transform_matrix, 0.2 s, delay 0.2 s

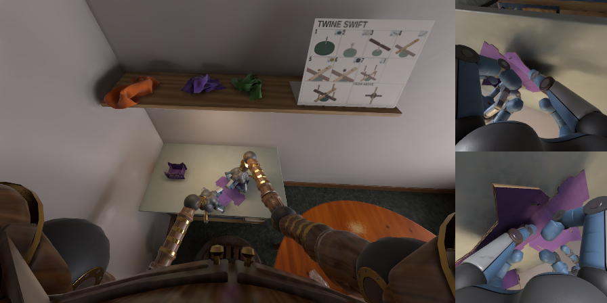R 530 -8 816, -36 35 -87, -63 60 50, 13, tips 0 2 177, 35 0 132, 0 34 132, -35 0 132. L 425 92 858, 36 -34 -87, -63 60 -50, 20, tips 0 5 182, 34 0 132, 0 -34 132, -34 0 132. Base. Camera 104 5 1850, 58 3 -81, 5 -100 0
right matrix: -0.693 -0.625 -0.359 0.530 -0.721 0.599 0.348 -0.008 -0.003 0.500 -0.866 0.816; gripper: 0.013; thumb: 0.000 0.002 0.177; index: 0.035 0.000 0.132; middle: 0.000 0.034 0.132; ring: -0.035 0.000 0.132
left matrix: -0.690 -0.627 0.363 0.425 -0.724 0.600 -0.341 0.092 -0.004 -0.497 -0.868 0.858; gripper: 0.020; thumb: 0.000 0.005 0.182; index: 0.034 0.000 0.132; middle: 0.000 -0.034 0.132; ring: -0.034 0.000 0.132
base: 0.000 0.000 0.000

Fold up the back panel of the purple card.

right matrix: -0.693 -0.626 -0.357 0.529 -0.721 0.601 0.345 -0.008 -0.001 0.496 -0.868 0.810; gripper: 0.033; thumb: 0.000 -0.018 0.186; ring: -0.034 0.000 0.133
left matrix: -0.694 -0.569 0.442 0.449 -0.720 0.551 -0.422 0.068 -0.004 -0.611 -0.792 0.881; gripper: 0.012; thumb: 0.000 -0.003 0.177; ring: -0.035 0.000 0.132
